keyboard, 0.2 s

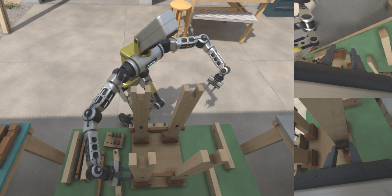R -65 869 97, 75 67 3, 5 0 -100, 31. L 533 904 717, -35 91 -24, 70 8 -71, 39. Base. Camera 1194, 3 82 57, 100 -3 0

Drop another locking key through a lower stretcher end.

R> d1 f2 x31
